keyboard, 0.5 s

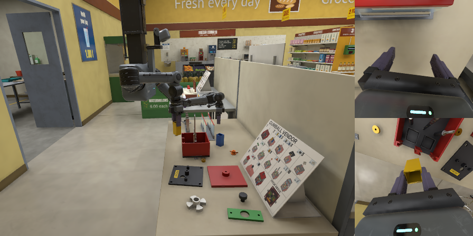R -17 431 1183, 0 100 0, 51 0 -86, 39. L 338 574 1618, 0 100 0, 19 0 98, 94. Base. Camera 631, -1 32 95, 100 3 0

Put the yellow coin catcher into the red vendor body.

R> d51 r1 w21 e21 x39
